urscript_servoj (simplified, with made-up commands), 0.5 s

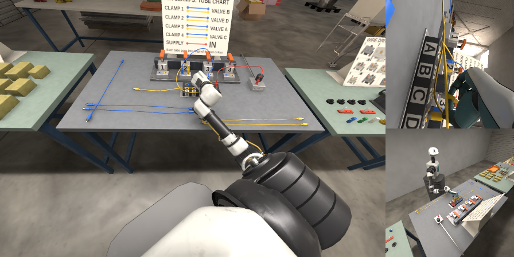R joints 12 34 105 -14 -46 -17, 558 -490 70, 42 -79 -44, 91 37 20, 2, tips 17 34 106, 19 56 109, 6 45 63, -11 43 55, -23 42 51. Torso joints 266. Base. Camera 101 -50 504, 43 -38 -82, -59 -80 6
servoj([0.2043, 0.5868, 1.8409, -0.2357, -0.8055, -0.2961])
rq_move(251)
set_thumb([0.017, 0.034, 0.106])
set_index([0.019, 0.056, 0.109])
set_middle([0.006, 0.045, 0.063])
set_ring([-0.011, 0.043, 0.055])
set_little([-0.023, 0.042, 0.051])
set_torso([0.266])
set_base([0.000, 0.000, 0.0000])

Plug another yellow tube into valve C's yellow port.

servoj([0.2337, 0.5773, 1.8531, -0.1617, -0.8771, -0.4633])
rq_move(255)
set_thumb([0.019, 0.044, 0.101])
set_index([0.021, 0.046, 0.103])
set_middle([0.006, 0.045, 0.062])
set_ring([-0.010, 0.043, 0.055])
set_little([-0.022, 0.042, 0.051])
